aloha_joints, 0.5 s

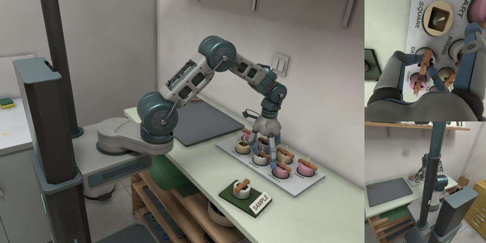R joints 60 -46 40 89 0 51 14, 571 -249 66, 0 0 -100, 89 -46 0, 26, tips 0 -23 157, 112 0 147, 0 23 157, -112 0 147. Torso joints 589. Base. Camera -273 -868 713, 51 72 -47, 82 -57 3
[1.045, -0.803, 0.692, 1.559, -0.001, 0.889, 0.236, 0.16, 0.000, -0.023, 0.157, 0.112, 0.000, 0.147, 0.000, 0.023, 0.157, -0.112, 0.000, 0.147, 0.589, 0.000, 0.000, 0.000]

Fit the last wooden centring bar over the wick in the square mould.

[1.045, -0.802, 0.692, 1.559, -0.001, 0.889, 0.236, 0.18, 0.000, -0.024, 0.157, 0.124, 0.000, 0.139, 0.000, 0.024, 0.157, -0.123, 0.000, 0.139, 0.589, 0.000, 0.000, 0.000]
